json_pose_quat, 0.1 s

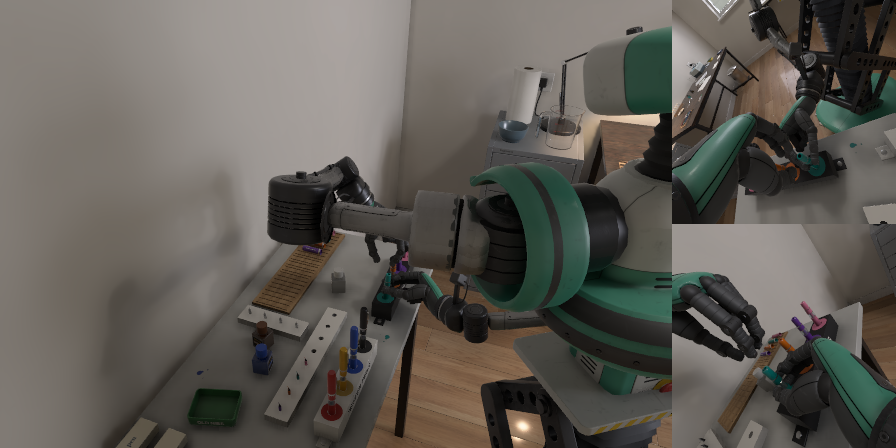R 409 235 74, 44 87 -21, 89 -45 1, 6, tips 15 36 124, 24 56 125, 5 58 126, -10 43 56, -22 42 51. L 422 242 148, -2 0 -100, 37 93 0, 20, tips 15 -30 124, 23 -65 125, 7 -65 125, -10 -40 66, -21 -39 60. Base. Camera -469 573 840, 82 -20 -54, -24 -97 0
{"right": {"position": [0.409, 0.235, 0.074], "rotation": [0.328, -0.659, -0.410, -0.538], "gripper": 0.006, "thumb": [0.015, 0.036, 0.124], "index": [0.024, 0.056, 0.125], "middle": [0.005, 0.058, 0.126], "ring": [-0.010, 0.043, 0.056], "little": [-0.022, 0.042, 0.051]}, "left": {"position": [0.422, 0.242, 0.148], "rotation": [0.008, -0.187, -0.982, 0.001], "gripper": 0.020, "thumb": [0.015, -0.030, 0.124], "index": [0.023, -0.065, 0.125], "middle": [0.007, -0.065, 0.125], "ring": [-0.010, -0.040, 0.066], "little": [-0.021, -0.039, 0.060]}, "base": [0.000, 0.000, 0.000]}

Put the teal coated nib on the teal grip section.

{"right": {"position": [0.409, 0.234, 0.073], "rotation": [0.328, -0.660, -0.409, -0.538], "gripper": 0.000, "thumb": [0.018, 0.063, 0.112], "index": [0.021, 0.042, 0.119], "middle": [0.005, 0.044, 0.119], "ring": [-0.010, 0.044, 0.055]}, "left": {"position": [0.425, 0.246, 0.152], "rotation": [0.007, 0.059, -0.998, 0.003], "thumb": [0.015, -0.029, 0.124], "index": [0.024, -0.065, 0.126], "middle": [0.007, -0.065, 0.126], "little": [-0.021, -0.039, 0.059]}}
